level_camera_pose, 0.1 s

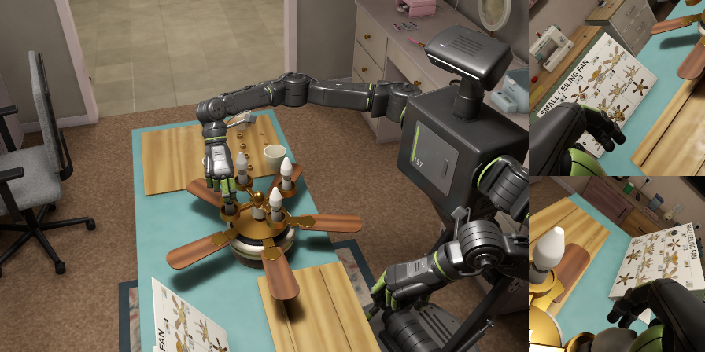R -134 948 1110, 0 100 -1, 18 -1 -98, 41, tips 15 19 124, 24 74 125, 6 75 125, -10 40 66, -21 39 60. L 233 853 651, 0 100 1, 98 0 -18, 48, tips 15 -15 124, 24 -78 125, 6 -79 126, -9 -40 66, -22 -39 60. Base. Camera 1220, -2 63 78, 100 4 0
R466737528500600499518499402041t500500500i500500500m500500500r500500500l500500500 L558713413500600501598500482048t500500500i500500500m500500500r500500500l500500500 B500500500

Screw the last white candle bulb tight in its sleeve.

R467737528500600500518500402041t500499500 L559713413500600501598501482049t500501500m500499500l500500499
